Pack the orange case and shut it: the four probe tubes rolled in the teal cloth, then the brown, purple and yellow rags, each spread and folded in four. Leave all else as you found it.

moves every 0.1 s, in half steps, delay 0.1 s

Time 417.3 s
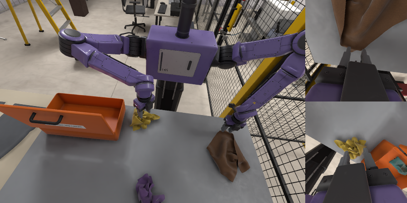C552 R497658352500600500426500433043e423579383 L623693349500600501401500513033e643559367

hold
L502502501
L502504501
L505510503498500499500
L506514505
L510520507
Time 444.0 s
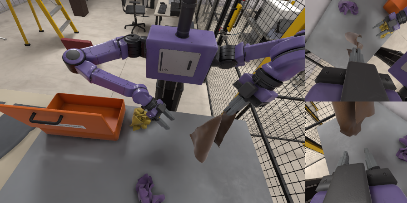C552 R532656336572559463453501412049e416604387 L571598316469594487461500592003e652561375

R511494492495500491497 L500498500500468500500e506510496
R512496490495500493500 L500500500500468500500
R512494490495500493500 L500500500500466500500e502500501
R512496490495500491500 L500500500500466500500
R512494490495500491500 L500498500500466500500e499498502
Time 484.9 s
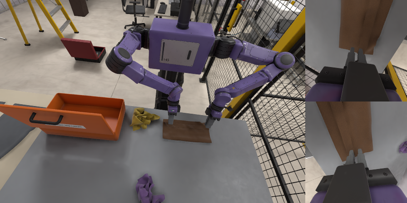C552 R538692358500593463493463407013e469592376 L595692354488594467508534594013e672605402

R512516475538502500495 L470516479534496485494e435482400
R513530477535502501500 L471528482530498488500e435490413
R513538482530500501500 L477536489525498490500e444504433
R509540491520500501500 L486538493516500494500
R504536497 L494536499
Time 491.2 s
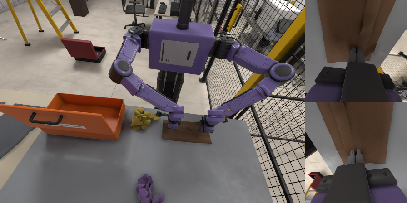C552 R538702354501599512492512401006e470607375 L589702351502599513508487599006e652603375

R499502475 L499502475
R500502482 L500502482
hold
hold
hold
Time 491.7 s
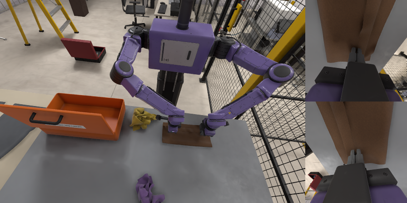C552 R538702351501599512492512401006e471608375 L589702347502599512508487599006e651603374

R500504500494500499500 L500504500493500501500
R503504499489500499504 L500504500488500501504
R502504501 L502504501490500502500
R503504504493500501503 L501504503493500501503
L501504503
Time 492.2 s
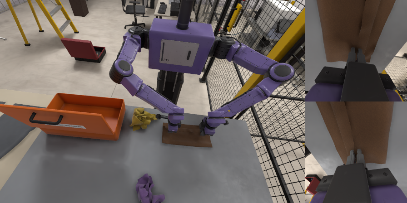C552 R538702351501600507492507401012e470607375 L589702348501600507508493599012e652603375

R502504505497500501507 L500504504497500501507
R501504507 L501504507497500501500
R500504509498500499506 L502504510497500501506
R501504512 L502504510
R501504512497500501506 L500504509498500499506
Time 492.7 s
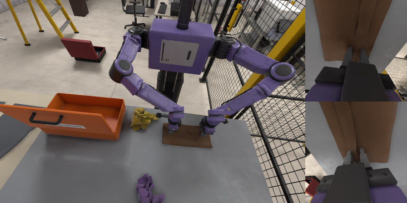C552 R539702352501600505492505400025e470606375 L589702349500600504508496600025e653603376

R502504510 L500502509
R500504509500500500506 L502502510500500500506
R500502509 L502502510
R500504509500500500505 L502504510500500500506
R502504510 L500502509
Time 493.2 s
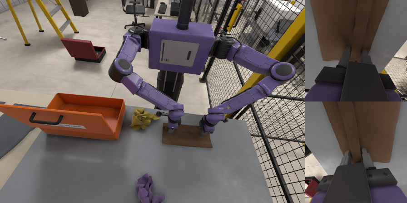C552 R539702354501600503492503400042e470605375 L589702350500600503508497600043e654603377

R501504512500500500506 L500502509500500500505
R501502512 L500502509
R501502512500498500506 L500502509500500500506
R502502510 L502502510
R500502509500500500506e500506500 L502502510500500500506
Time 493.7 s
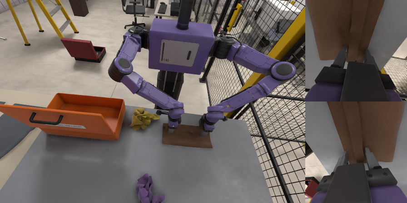C552 R539702356500600502492502400054e470604375 L589702352500600502508498600054e655603377

R502502510e495506502 L502502510e507504503
R502502510502500501506 L500502509500500500506e506504505
R500502509 L500502509e505506504
R500502509500500500505 L500502509502500501505
R500502509 L500502509502500501500
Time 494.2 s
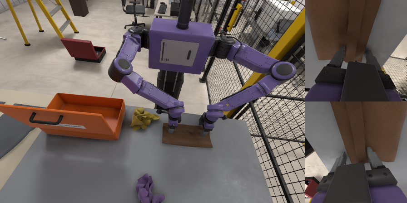C552 R539702358500600502492502400072e469604375 L590702354500600502508498600072e656603379

R500502509500500500503 L500502509502500501503
L500502509500500500500
R499502506
hold
hold
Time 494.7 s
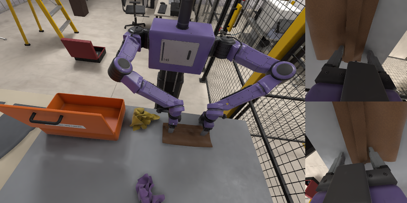C552 R539702359500600502492502400075e469604375 L590702356500600501508499600075e657603379

hold
R500500500
R500494500501500498496
R499486497
R499478497500500500493
R495468493
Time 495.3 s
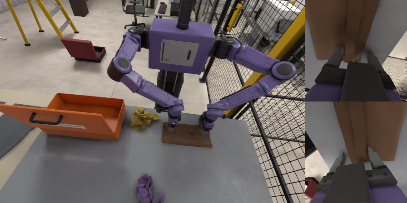C552 R539700359501600502492502400064e468602375 L590702356500600501508499600075e657603379

R488464492497500501486
R477470487
R469484485500500500492e470492508
R466502483500500500500e472506507
R470518488e478516505
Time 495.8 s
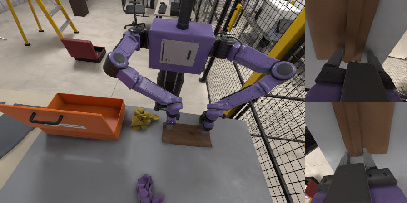C552 R535695357500600501492501400042e465598376 L590702356500600501508499600075e657603379

R482526491
R492528498
R498524499
R500516500500500500479
hold
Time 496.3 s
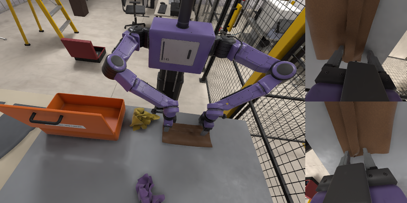C552 R532701355500600501492501400024e463602377 L590702356500600501508499600075e657603379

R501502498500500500475
hold
hold
R500504504
hold
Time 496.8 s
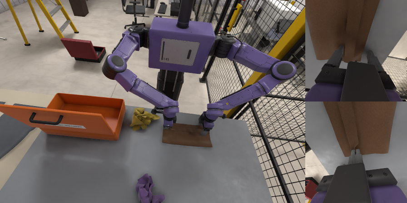C552 R532700355500600500492500400002e463602377 L590702356500600501508499600075e656603379

hold
hold
R499502502
R499498502
R499490502
R499482502
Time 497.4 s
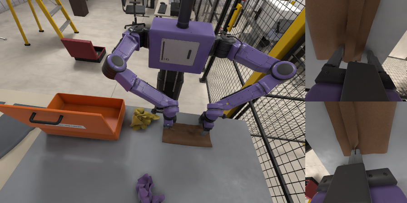C552 R532700356500600501492501400002e463601377 L590702356500600501508499600075e657603379

R501472503
R502466505
R502472514499500502500
R502482523e499488502
R502496528e495500502
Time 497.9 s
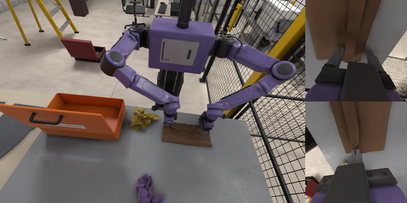C552 R532694357500600500492500400002e462597377 L590702356500600501508499600075e657603379

R501504525e497504501
R502508519
R501508512
hold
hold
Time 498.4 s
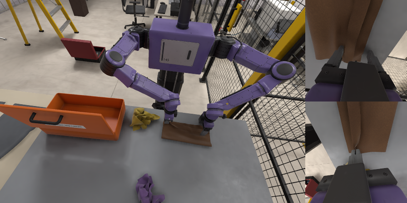C552 R532695362500600500492500400002e462597377 L590702356500600502508498600075e657603379

hold
R500496500
R503492499501500498500
R504484495500500496500
R506478492499500493500
R511468487500500491500
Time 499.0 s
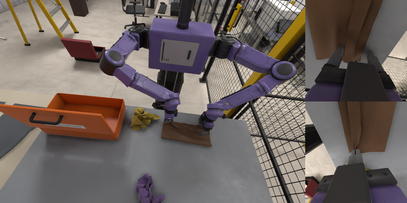C552 R533693362501600500492501400002e461597377 L590702356500600502508498600075e657603379

R512460484499500488500
R514456485499500488500
R514456485499500488500e480490508
R514454485499500488500e480494508
R514454485499500488500
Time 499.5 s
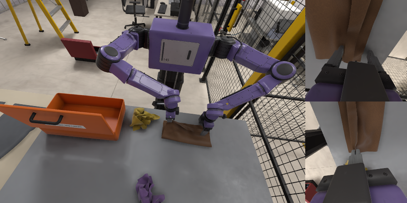C552 R536683358511599500492500400002e457593379 L590702356500600501508499600075e657603379

R511460486499500488500
R510468489500500491500
R506478492
R505488494500500496500
R502494496
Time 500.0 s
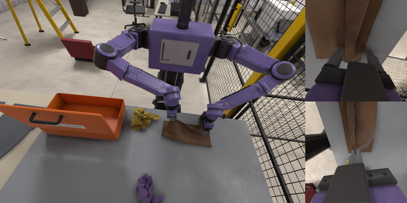C552 R538676356517599499492500400002e454592380 L590702356500600502508498600075e657603379

hold
hold
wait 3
L500498500
L500494500501500503500
L500484500500500504500
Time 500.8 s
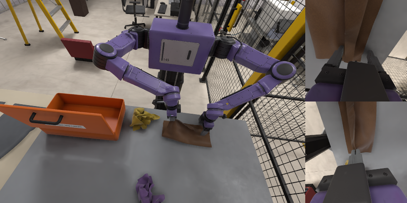C552 R538675355518598499492501400002e454592381 L590702356500600502508498600075e657603379

L500474500500500509500
L498462499499500511500
L497454496499500515497
L490452493501500521500
L483452489500500527496
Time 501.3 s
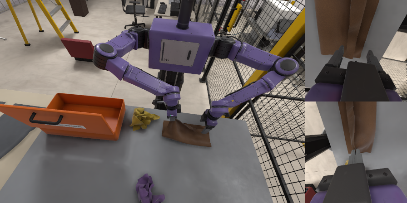C552 R538675355518598499492501400002e454592381 L589694355490599501508499600072e663601386

L477456487503500530500
L476460486502500532500
L477466487503500530500
L481472489501500525500
L486480491500500518500
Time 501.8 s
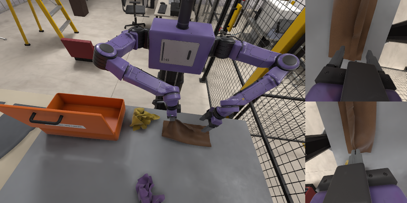C552 R538676355518598499492501400002e454592381 L584685352467594503508500600068e667601393

L491488496501500512497
L496494498
hold
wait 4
R503494499 L502498501
R504488497 L504496502500498500500
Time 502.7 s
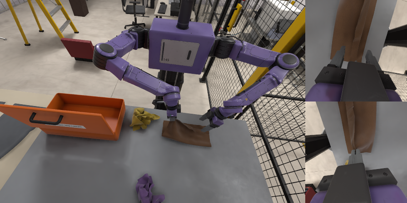C552 R538675355518598499492501400002e454591381 L583683352463593504508500600065e668601394

R507474495 L508492502501498503500
R511460492 L513488502500498504497
R516444490499500497500e505478503 L519480502499498506500
R520432487e503478504 L523476502499496506500
R519424485499500497500 L525474503501496507500
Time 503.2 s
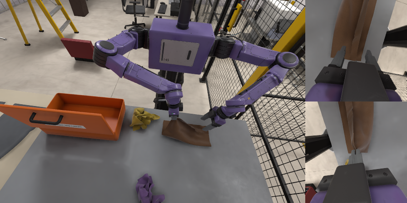C552 R541667354519598499492500400002e455587381 L586681352460592503506500600062e671602400

R517422484499500497500 L525474503501496507500
R514422485499500497500 L525474503501496507500
R512422484500500496500 L526474501498494508495
R508420484500502496500e497474510 L523472502500494509500
R504420482499502493500e495478511 L521472502500494509496
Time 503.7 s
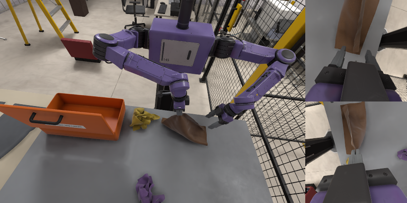C552 R544651350521598498492500400002e456581382 L591675352455589501503500600060e674603408

R500420482e495478511 L518470500501494512500
R499420479499502493500 L516468499500492513500
R500420482 L511466496500490513500
R500420482498504495500 L506466496497488514500
R500420482498504495500e502476510 L500468496497488514500
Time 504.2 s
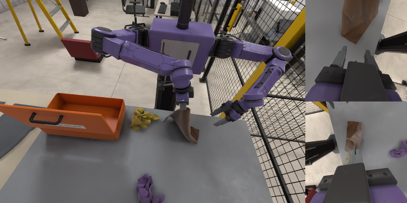C552 R544631346526597497490500400002e455574386 L596667352446584498496500600056e676606419

R500420482499504493500 L495470496499488515500
R498420481501502494500 L492472494499488515500
R499420479501502494500 L490474493499488515500
R499420479501502494500 L490472493498488517500
R500422482498502495500e512480508 L492472494497488516500
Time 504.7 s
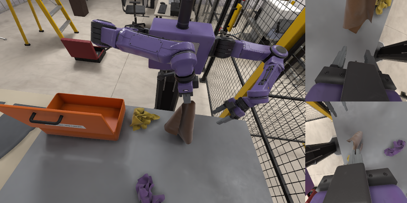C552 R544615342530595497488500401002e456569387 L595661351438578492487500599056e677607423

R500432487498502495500e511486505 L494476495498490513500
R499444488 L494480495499492511500
R500460491499502497500 L495486497498494508500
R499474493 L496492498
hold
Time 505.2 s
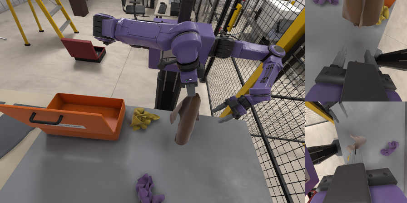C552 R544600339533594495487500401002e459565389 L593656350431571485479500598056e677609428

L500498500
R500500500
hold
hold
hold
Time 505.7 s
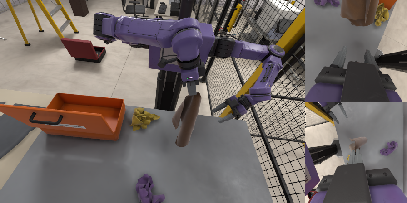C552 R544599338533594495487500401002e459565389 L593656350431571485479500598056e677609428

hold
hold
hold
hold
hold
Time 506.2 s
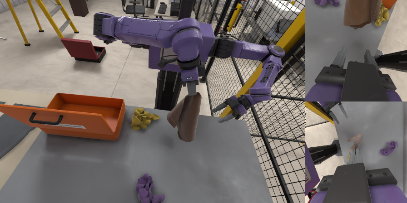C552 R544599338533594495487500401002e459565389 L593656350431571485479500598056e677609428

hold
hold
hold
hold
hold
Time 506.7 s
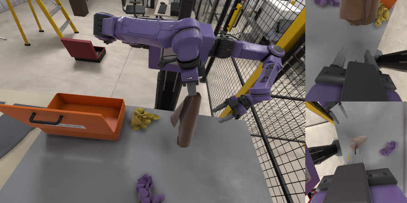C552 R544599338533594495487500401002e459565389 L593656350431571485479500598056e677609428

hold
hold
hold
hold
hold
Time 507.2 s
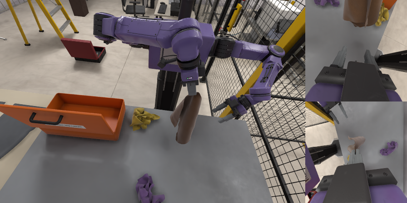C552 R544599338533594495487500401002e459565389 L593656350431571485479500598056e677609428

hold
hold
hold
hold
hold
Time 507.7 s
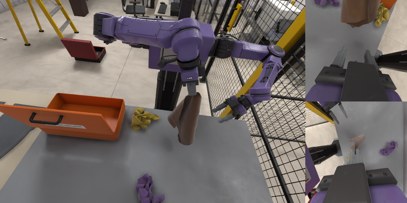C552 R544599338533594495487500401002e459565389 L593656350431571485479500598056e677609428

hold
hold
hold
hold
hold
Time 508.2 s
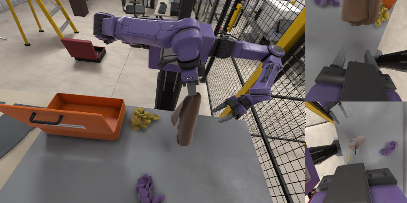C552 R544599338533594495487500401002e459565389 L593656350431571485479500598056e677609428

hold
hold
hold
hold
hold
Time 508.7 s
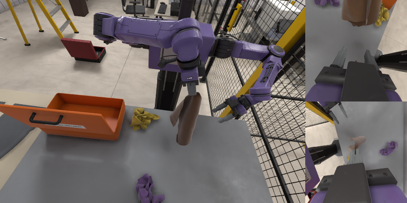C552 R544599338533594495487500401002e459565389 L593656350431571485479500598056e677609428

hold
hold
hold
hold
hold
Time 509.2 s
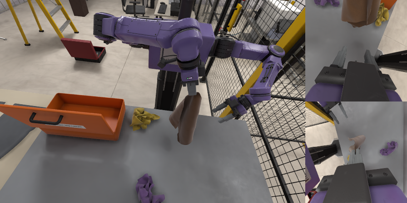C552 R544599338533594495487500401002e459565389 L593656350431571485479500598056e677609428

hold
hold
hold
hold
hold
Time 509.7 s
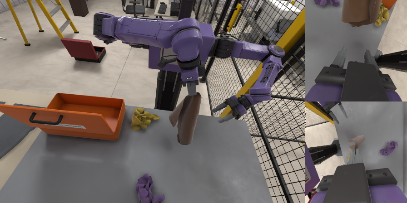C552 R544599338533594495487500401002e459565389 L593656350431571485479500598056e677609428

hold
hold
hold
hold
hold
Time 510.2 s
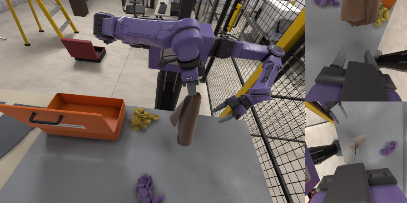C552 R544599338533594495487500401002e459565389 L593656350431571485479500598056e677609428

hold
hold
hold
hold
hold
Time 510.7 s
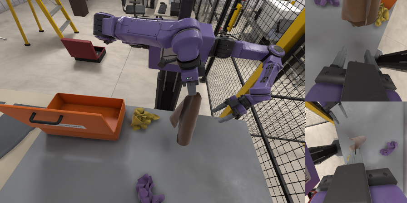C552 R544599338533594495487500401002e459565389 L593656350431571485479500598056e677609428

hold
hold
hold
hold
hold
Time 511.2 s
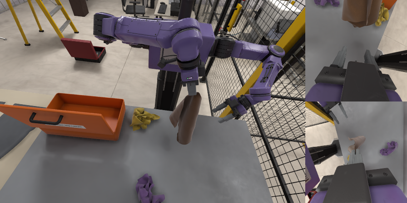C552 R544599338533594495487500401002e459565389 L593656350431571485479500598056e677609428

hold
hold
hold
hold
hold
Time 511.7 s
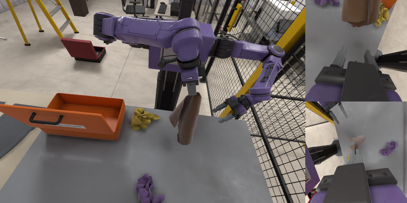C552 R544599338533594495487500401002e459565389 L593656350431571485479500598056e677609428

hold
hold
hold
hold
hold
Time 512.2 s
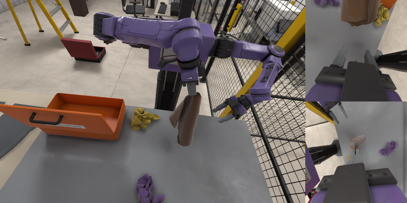C552 R544599338533594495487500401002e459565389 L593656350431571485479500598056e677609428

hold
L496500500501500503500
L490498502499500506496
L483498503498500513500
L473496505498500519495
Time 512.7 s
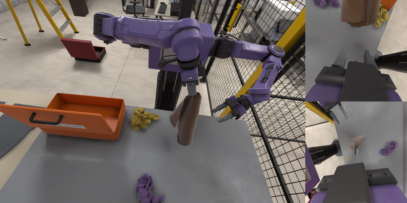C552 R544599338533594495487500401002e459565389 L591656350429568485479500598052e677610428

L464494505494502526500e500496500
L454492507494502530495e501496498
L452492508492502534500
L450492507493502537495
L451490505493502537500
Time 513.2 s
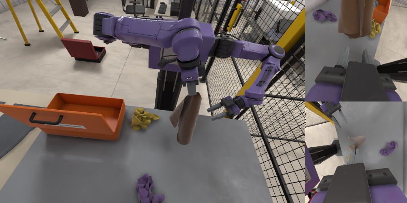C552 R544599338533594495487500401002e459565389 L582654351414549484481499598037e677610427

L453490506494502535497
R500500500501500498500 L459492507494502530500
L467494504494500526500
L479496503496500518500
L486498502497500512500
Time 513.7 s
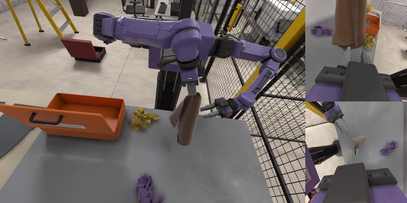C552 R544599338534594496487500401002e459565389 L573653352406528483482499598034e677610422

hold
hold
hold
hold
L496500500
L491500500
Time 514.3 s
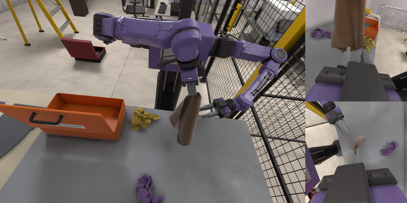C552 R544599338534594496487500401002e459565389 L572653353405526483482500598034e676610421

L483502498500498500500
L477506498500498500497
L467510495500496500500
L459512493500496500500
L454514493500496500500
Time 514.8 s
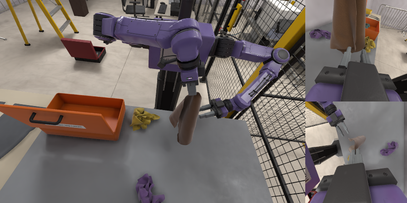C552 R544599338534594495487500401002e459565389 L568654352405526482481500598031e676607416

L454516493500496500497
L461514494500496500500
L468510498500496500500
L479506498
L485504499500498500500
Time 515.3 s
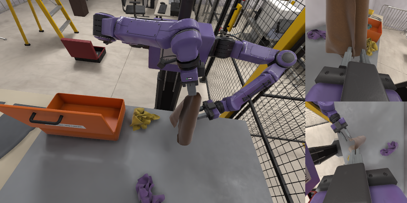C552 R544599338534594496487500401002e459565389 L558657351406526479478500598028e672603402

hold
hold
hold
L500500500500500500486
hold
